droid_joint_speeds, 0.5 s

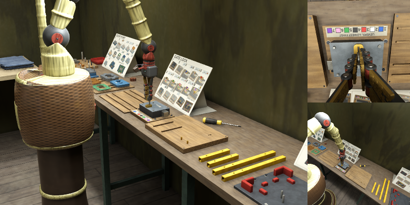R joints -3 21 37 102 1 20 -14, 509 26 112, 0 0 -100, -27 96 0, 4. Torso joints 410. Base. Camera -19 -1983 801, 25 91 -33, 96 -27 -1

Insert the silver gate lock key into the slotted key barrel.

[0.00, 0.03, 0.01, -0.02, 0.01, -0.01, -0.01, 0.85, 0.000, 0.000, 0.000, 0.000]
